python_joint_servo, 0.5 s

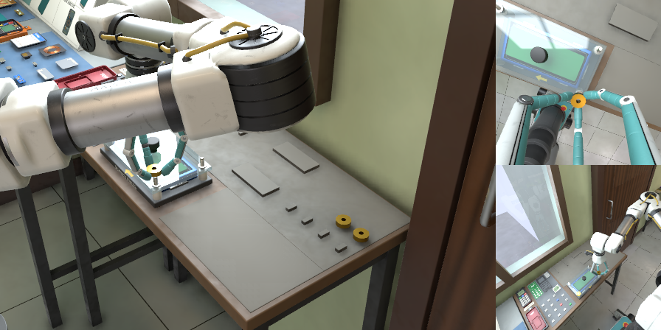R joints 112 33 -101 140 97 -78 -163, 390 -25 75, 0 1 -100, -5 -100 -1, 22, tips 0 -17 199, 15 8 200, -15 8 199. Torso joints 264. Base. Camera 42 -926 782, 42 69 -59, 86 -51 1
arm.servo_j([1.959, 0.580, -1.768, 2.446, 1.686, -1.365, -2.836])
arm.gripper.move(0.022)
arm.move_thumb(0.000, -0.017, 0.199)
arm.move_index(0.015, 0.008, 0.200)
arm.move_middle(-0.015, 0.008, 0.199)
torso.move(0.264)
base.move(0.000, 0.000, 0.000)

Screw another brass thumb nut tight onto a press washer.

arm.servo_j([1.947, 0.584, -1.781, 2.449, 1.664, -1.361, -2.835])
arm.gripper.move(0.007)
arm.move_thumb(0.000, -0.006, 0.196)
arm.move_index(0.002, -0.001, 0.195)
arm.move_middle(-0.002, -0.001, 0.194)
